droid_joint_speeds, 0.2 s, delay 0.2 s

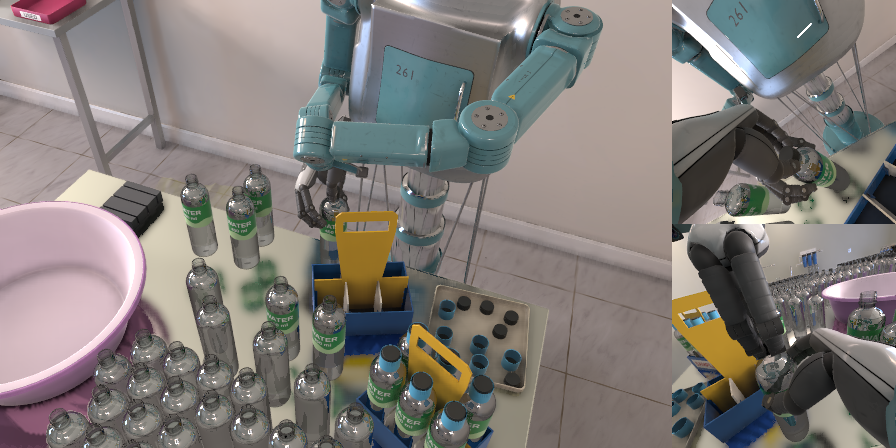R joints -17 13 -17 128 19 -44 53, 364 -65 151, 22 79 -57, 96 -27 0, 51, tips 15 14 124, 21 79 125, 4 80 125. L joints 82 -2 -89 65 116 -90 -96, 364 -62 221, 0 0 -100, 95 32 0, 19, tips 16 -29 124, 21 -63 125, 4 -64 125. Torso joints 442. Base. Camera 1123 385 1003, -61 -36 -71, -52 85 2

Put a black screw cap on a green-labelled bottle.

[-0.01, 0.03, 0.02, 0.00, 0.03, 0.02, 0.00, 0.63, 0.000, 0.000, 0.000, 0.000, 0.000, 0.000, 0.000, 0.000, 0.000, 0.01, -0.09, -0.02, -0.13, 0.00, -0.06, -0.03, 0.75, 0.000, 0.015, 0.003, 0.000, -0.018, 0.002, 0.000, -0.010, 0.003, 0.000, 0.000, 0.000, 0.00]
